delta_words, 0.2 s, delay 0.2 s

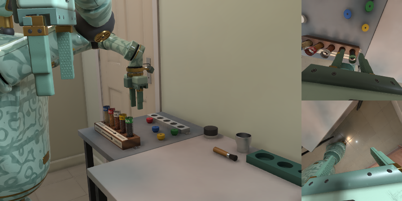R -137 69 422, 0 100 0, 4 0 -100, 110. L -67 307 1145, 0 100 -1, 53 0 -85, 44. Base. Camera 1261, -1 25 97, 100 3 0

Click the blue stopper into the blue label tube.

R right 0 L right 51 down 37 away 68 tipleft 1 open 8 B500500500
